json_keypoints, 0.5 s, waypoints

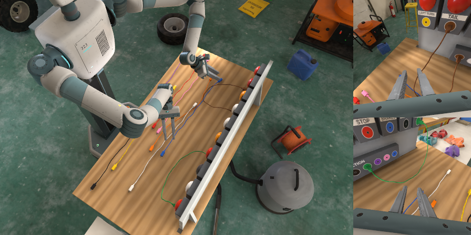R 563 -71 129, 43 -56 -71, -79 -61 0, 32. L 598 407 153, 56 43 -71, 61 -79 0, 32. Base. Camera 911 -521 1446, -26 38 -89, 85 53 -2
{"right": {"points": [511.0, -4.3, 214.2, 583.3, -55.7, 129.3, 542.2, -87.3, 129.2]}, "left": {"points": [530.9, 355.1, 238.2, 613.9, 386.2, 153.2, 582.2, 427.2, 153.1]}, "base": [0.0, 0.0, 0.000]}

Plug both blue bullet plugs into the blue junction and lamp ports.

{"right": {"points": [521.9, -42.7, 140.8, 572.4, -115.7, 55.9, 523.0, -131.5, 56.0]}, "left": {"points": [551.1, 396.8, 166.1, 615.5, 457.8, 81.2, 570.4, 483.5, 81.4]}, "base": [0.0, -0.1, 0.000]}
